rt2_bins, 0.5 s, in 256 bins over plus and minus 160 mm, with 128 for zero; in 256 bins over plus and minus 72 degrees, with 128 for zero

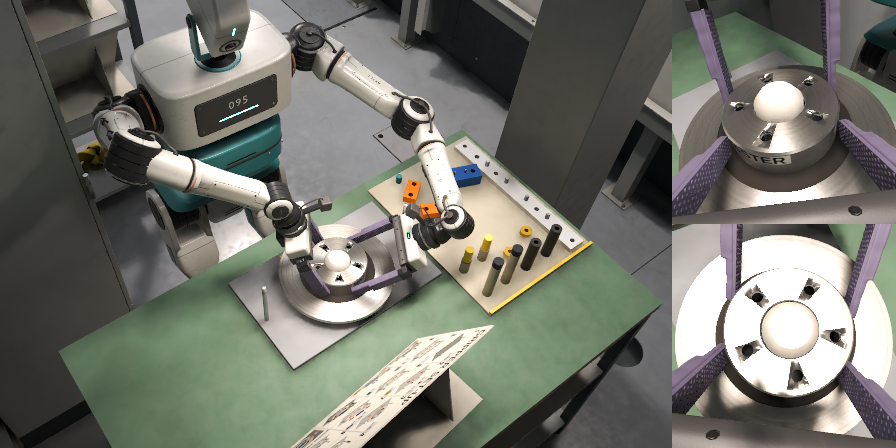R 465 17 68, 18 32 -93, 87 -49 0, 128. L 503 86 65, -41 -72 -56, -87 49 1, 126. Base. Camera 1218 -507 1414, -49 37 -79, 56 83 3

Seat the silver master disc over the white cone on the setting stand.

0 128 128 119 128 128 128 20 128 128 119 128 128 128 20 128 128 128
